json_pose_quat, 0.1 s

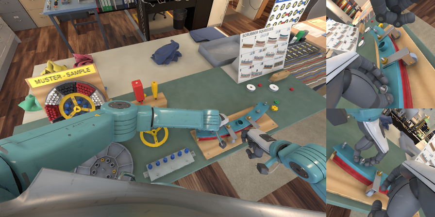R 326 -286 129, 0 0 -100, 98 18 0, 13, tips 17 27 106, 17 67 108, 7 44 74. L 419 -193 75, 5 -1 -100, -71 70 -4, 20, tips 16 -29 124, 23 -63 125, 6 -64 126. Base. Camera 101 10 652, 57 8 -82, 14 -99 0
{"right": {"position": [0.326, -0.286, 0.129], "rotation": [0.001, 0.640, 0.768, 0.001], "gripper": 0.013, "thumb": [0.017, 0.027, 0.106], "index": [0.017, 0.067, 0.108], "middle": [0.007, 0.044, 0.074]}, "left": {"position": [0.419, -0.193, 0.075], "rotation": [0.020, -0.387, 0.922, -0.014], "gripper": 0.020, "thumb": [0.016, -0.029, 0.124], "index": [0.023, -0.063, 0.125], "middle": [0.006, -0.064, 0.126]}, "base": [0.000, 0.000, 0.000]}

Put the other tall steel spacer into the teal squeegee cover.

{"right": {"middle": [0.007, 0.044, 0.073]}, "left": {"position": [0.417, -0.186, 0.093], "rotation": [0.020, -0.389, 0.921, -0.014], "gripper": 0.025, "thumb": [0.016, -0.024, 0.125], "index": [0.024, -0.063, 0.125]}}
